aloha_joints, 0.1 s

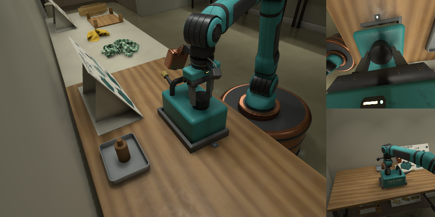R joints -8 13 83 0 84 109, 784 105 151, 0 0 -100, 98 -18 0, 58. Camera 1247 486 583, -49 -62 -62, -74 67 -9
[-0.144, 0.225, 1.448, 0.001, 1.464, 1.897, 0.53]

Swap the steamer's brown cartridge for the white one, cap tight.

[-0.144, 0.225, 1.449, 0.001, 1.464, 1.932, 0.71]
